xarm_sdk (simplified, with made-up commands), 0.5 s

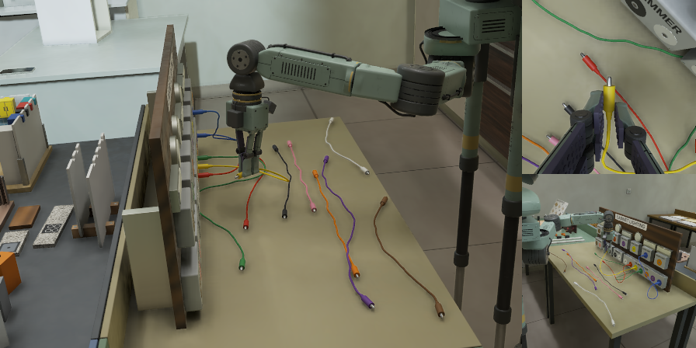R 757 173 121, 9 8 -99, 65 -76 0, 11. Base. Camera 837 1567 723, -7 -91 -41, -99 11 -7
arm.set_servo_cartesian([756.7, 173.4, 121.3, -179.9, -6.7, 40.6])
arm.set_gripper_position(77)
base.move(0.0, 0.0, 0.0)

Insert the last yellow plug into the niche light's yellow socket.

arm.set_servo_cartesian([786.7, 62.2, 167.0, -180.0, -6.3, 7.1])
arm.set_gripper_position(0)
